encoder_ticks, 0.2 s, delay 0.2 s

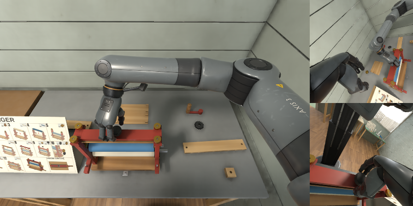R joints 81 20 -74 89 118 -79 -78, 392 140 296, 0 0 -100, -92 39 0, 48, tips 17 14 123, 26 79 124, 6 79 124, -13 40 67. L joints 87 137 -55 129 140 -72 -14, 375 351 608, 1 -1 -100, -82 57 -1, 37, tips 17 -20 124, 26 -74 125, 6 -74 125, -13 -40 67. Torso joints 780. Base. Head 0 50. Camera 127 1 770, 64 0 -77, 0 -100 0
2970,2274,1210,3056,3395,1148,1163,48,17,14,123,26,79,124,6,79,124,-13,40,67,3042,3605,1427,3514,3636,1227,1891,37,17,-20,124,26,-74,125,6,-74,125,-13,-40,67,780,0,0,2048,2047,2622

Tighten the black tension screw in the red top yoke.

2971,2274,1210,3058,3395,1148,1167,43,17,19,123,26,75,124,6,75,124,-13,41,67,3042,3605,1427,3514,3636,1227,1891,37,17,-20,124,26,-74,125,6,-74,124,-13,-40,67,780,0,0,2048,2047,2622
